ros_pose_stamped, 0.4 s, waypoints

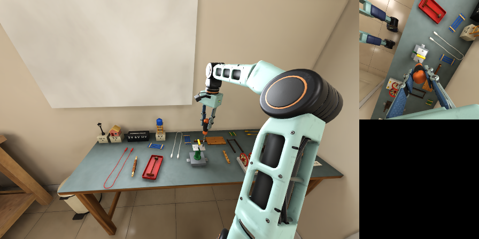R 538 -133 300, 3 2 -100, 84 54 3, 32. Base. Camera 8 118 666, 84 -16 -51, -18 -98 0
pose: {position: {x: 0.5377, y: -0.1331, z: 0.2996}, orientation: {x: 0.482, y: 0.876, z: 0.016, w: 0.007}}
gripper: {position: 0.0321}
base: {forward: 0.0000, left: 0.0000, turn_left: 0.000}

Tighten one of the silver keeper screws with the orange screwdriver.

pose: {position: {x: 0.5387, y: -0.1328, z: 0.2934}, orientation: {x: 0.724, y: 0.690, z: 0.013, w: 0.012}}
gripper: {position: 0.0003}
base: {forward: 0.0000, left: -0.0002, turn_left: 0.000}
